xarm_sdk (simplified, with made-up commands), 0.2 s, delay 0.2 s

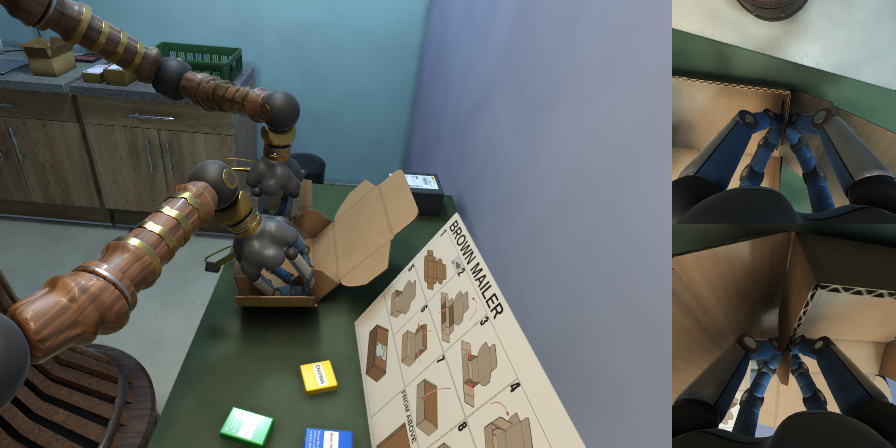R 692 -114 844, 54 3 -84, 56 74 38, 4, tips 0 -9 177, 11 5 177, -1 14 178, -13 -2 177. L 637 110 845, -8 -1 -100, -74 67 6, 4, tips 0 11 176, 11 -1 177, 2 -12 177, -10 0 176. Base. Camera 631 -797 1453, 15 82 -55, 99 -13 6
right.set_servo_cartesian([692.1, -113.8, 844.0, 155.5, 22.2, 133.2])
right.set_gripper_position(15)
right.move_thumb(0.0, -9.4, 176.6)
right.move_index(10.7, 4.8, 177.2)
right.move_middle(-1.3, 13.7, 178.2)
right.move_ring(-13.1, -1.6, 176.9)
left.set_servo_cartesian([636.6, 110.3, 845.0, 176.8, -3.3, -131.8])
left.set_gripper_position(17)
left.move_thumb(0.0, 11.2, 176.4)
left.move_index(11.4, -0.7, 176.8)
left.move_middle(2.3, -12.2, 177.0)
left.move_ring(-10.3, -0.3, 176.3)
base.move(0.0, 0.0, 0.0)

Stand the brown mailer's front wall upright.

right.set_servo_cartesian([689.8, -114.7, 831.0, 156.4, 21.7, 133.8])
right.set_gripper_position(0)
right.move_thumb(0.0, -2.4, 172.6)
right.move_index(-2.3, -0.2, 169.2)
right.move_middle(-0.3, -1.3, 169.2)
right.move_ring(-0.1, 0.4, 169.9)
left.set_servo_cartesian([638.6, 110.7, 833.2, 177.1, -2.8, -131.5])
left.set_gripper_position(0)
left.move_thumb(2.0, -1.8, 168.4)
left.move_index(-9.7, 1.2, 163.8)
left.move_middle(-5.8, 9.7, 163.1)
left.move_ring(4.2, -0.3, 167.3)
base.move(0.0, 0.1, 0.0)
